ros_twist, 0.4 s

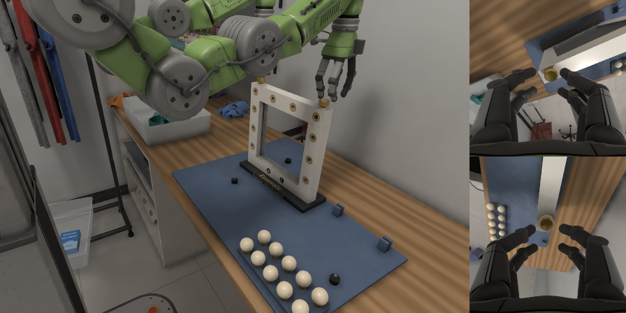R 648 -143 1162, 1 0 -100, 97 26 1, 36, tips 18 -26 147, 18 26 146, -18 26 146, -18 -26 146. L 627 149 1165, 1 0 -100, -39 -92 0, 37, tips 19 26 147, 18 -26 147, -18 -26 147, -18 26 147. Base. Camera 40 -646 1391, 46 74 -50, 86 -52 2

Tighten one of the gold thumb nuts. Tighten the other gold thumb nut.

right_twist: {linear: {x: -0.002, y: 0.008, z: -0.002}, angular: {x: 0.00, y: 0.00, z: 0.41}}
right_gripper: {position: 0.027}
right_thumb: {thumb_x: 0.000, thumb_y: 0.012, thumb_z: 0.000}
right_index: {index_x: 0.000, index_y: -0.011, index_z: 0.000}
right_middle: {middle_x: 0.000, middle_y: -0.009, middle_z: 0.000}
right_ring: {ring_x: 0.000, ring_y: 0.009, ring_z: 0.000}
left_twist: {linear: {x: 0.000, y: -0.005, z: -0.007}, angular: {x: 0.00, y: 0.00, z: 0.48}}
left_gripper: {position: 0.027}
left_thumb: {thumb_x: 0.000, thumb_y: -0.014, thumb_z: 0.000}
left_index: {index_x: 0.000, index_y: 0.013, index_z: 0.000}
left_middle: {middle_x: 0.000, middle_y: 0.013, middle_z: 0.000}
left_ring: {ring_x: 0.000, ring_y: -0.011, ring_z: 0.000}
cmd_vel: {linear: {x: 0.000, y: 0.000}, angular: {z: 0.000}}
